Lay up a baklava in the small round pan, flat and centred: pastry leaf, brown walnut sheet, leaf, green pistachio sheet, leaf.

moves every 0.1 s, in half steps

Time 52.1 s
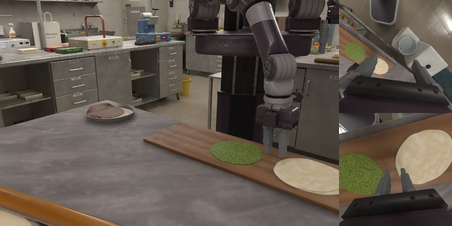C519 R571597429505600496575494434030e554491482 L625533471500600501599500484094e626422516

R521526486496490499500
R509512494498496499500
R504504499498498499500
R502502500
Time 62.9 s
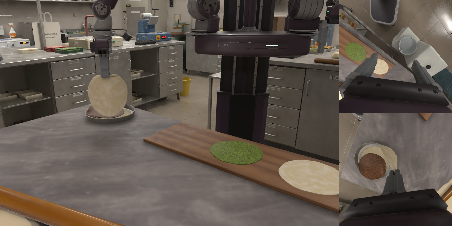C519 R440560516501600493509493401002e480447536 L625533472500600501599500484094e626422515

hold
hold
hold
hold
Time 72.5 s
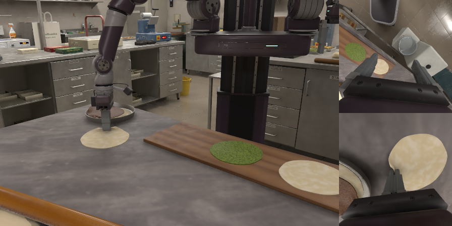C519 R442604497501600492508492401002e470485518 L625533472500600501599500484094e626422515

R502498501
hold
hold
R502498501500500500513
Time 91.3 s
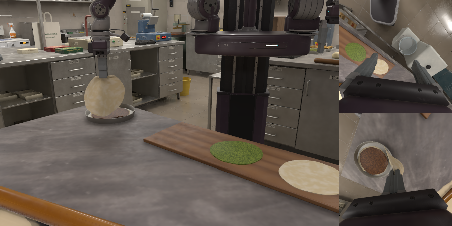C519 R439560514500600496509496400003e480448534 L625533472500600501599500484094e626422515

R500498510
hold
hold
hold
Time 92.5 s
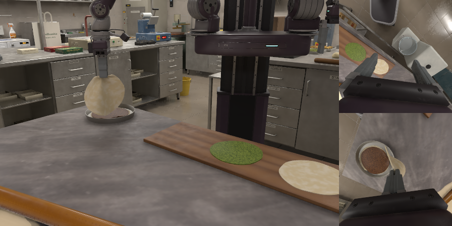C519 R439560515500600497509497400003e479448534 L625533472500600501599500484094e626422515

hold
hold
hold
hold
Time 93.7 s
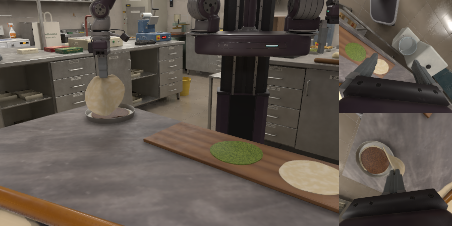C519 R439560515500600497509497400003e479448534 L625533472500600501599500484094e626422515

hold
hold
hold
hold
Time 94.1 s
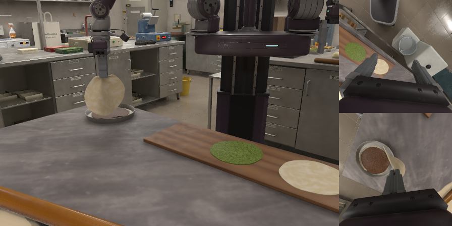C519 R439560515500600497509497400003e479448534 L625533472500600501599500484094e626422515

hold
hold
hold
hold
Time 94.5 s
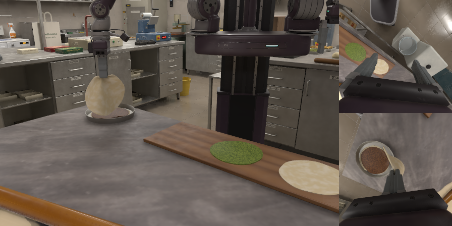C519 R439560515500600497509497400003e479448534 L625533472500600501599500484094e626422515

hold
hold
hold
hold
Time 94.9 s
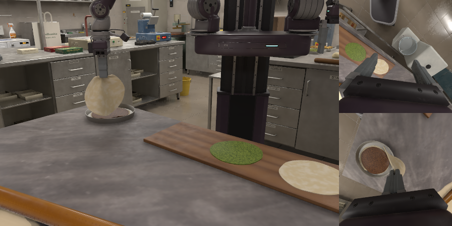C519 R439560515500600497509497400003e479448534 L625533472500600501599500484094e626422515

R500508516
R500520531
R499532535
R498540533
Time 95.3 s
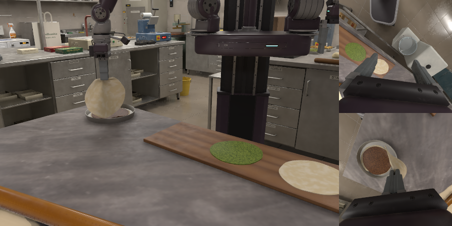C519 R438564520501600496509496400003e477450536 L625533472500600501599500484094e626422515

R498546533
R499548535
R496548542
R497550552
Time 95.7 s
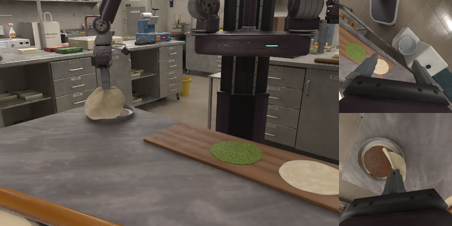C519 R437574527501600496509496400003e472457539 L625533472500600501599500484094e626422515

R498552565
R495552571
R497550569
R497548563
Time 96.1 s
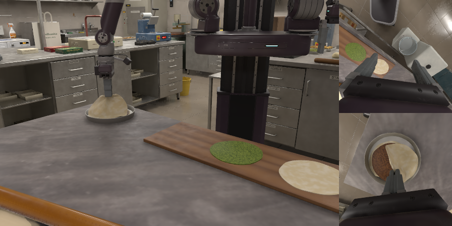C519 R436586541501600496509496400003e467466547 L625533472500600501599500484094e626422515

R498548558
R497548554
R498544548
R500538539
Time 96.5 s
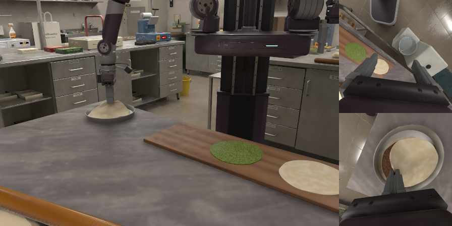C519 R435596552501600496509496400003e463475555 L625533472500600501599500484094e626422515

R501530529
R500522518
R500512510
R501506506
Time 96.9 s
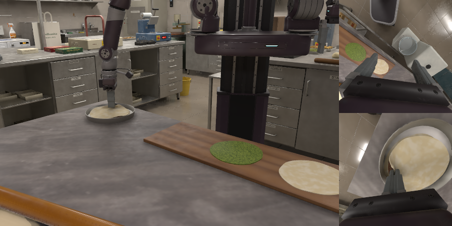C519 R435602556501600496509496400003e461479558 L625533472500600501599500484094e626422515

hold
hold
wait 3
R501498498
hold
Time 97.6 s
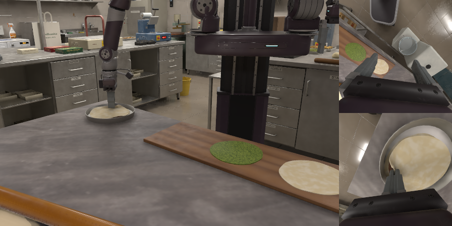C519 R435602556501600496509496400003e461480558 L625533472500600501599500484094e626422515

hold
hold
R502498501500500500513
hold
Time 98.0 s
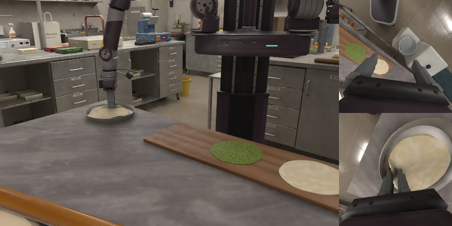C519 R435602556501600496509496400016e461480558 L625533472500600501599500484094e626422515

hold
hold
R502486500
R503466497
R510442483500504500518
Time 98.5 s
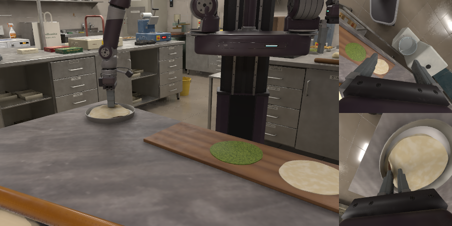C519 R435599556501600496509496400016e462477558 L625533472500600501599500484094e626422515

R525422459502508500500
R532426428502510500500
R528450396502510500500
R527476376500510498500
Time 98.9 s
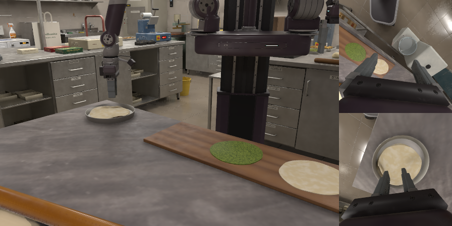C519 R440586545500600498503498400034e468464547 L625533472500600501599500484094e626422515

R529492367500510498500
R539498369500512498500
R553500373500512500500
R565500379500510500500
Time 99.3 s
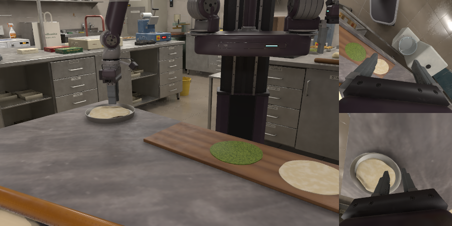C519 R447585515500600500494500400034e474463528 L625533472500600501599500484094e626422515

R574500383500510498500
R582498389498512499500
R589498395498512499500
R598500403500510498500
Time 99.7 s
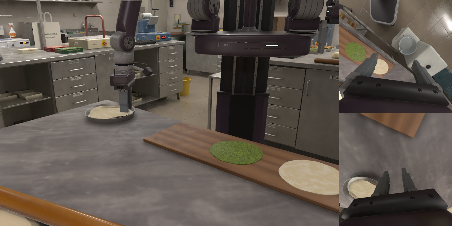C519 R463585492500600500486500401034e485464512 L625533472500600501599500484094e626422515

R605500410500510498500
R611500417500512498500
R615500426500512498500
R622500435500510498500
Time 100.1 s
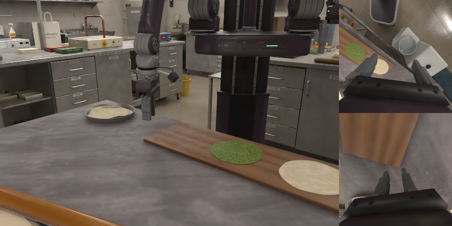C519 R482585476500600502479502402034e500464499 L625533472500600501599500484094e626422515

R626500442500510498500
R629500445499512496500
R627502446499512496500
R620502435501510498500
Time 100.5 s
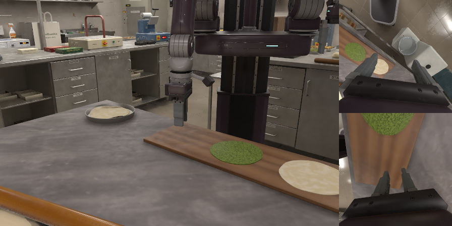C519 R511585462500600502471502404034e518465492 L625533472500600501599500484094e626422515

R608502421501510498500
R598514412501512496500
R587530410499512496500
R573544420500510498500
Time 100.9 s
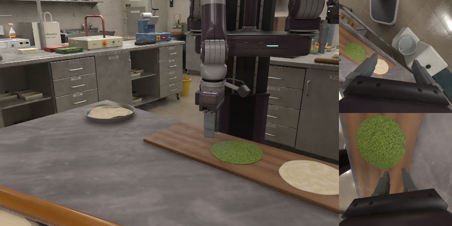C519 R531589445501600504463504407034e531475484 L625533472500600501599500484094e626422515

R557550438500508498500
R539546459
R525534475498504499500
R513520486
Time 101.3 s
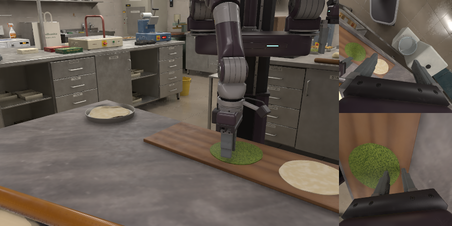C519 R540598435501600505459505409034e537490480 L625533471500600501599500484094e626422516

R507510494
R503504497
hold
hold
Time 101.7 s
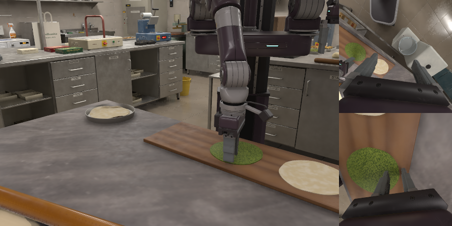C519 R541600434501600504459504409034e538492480 L625533472500600501599501484094e626422515

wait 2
R499498502
R497498503
R495498503
hold
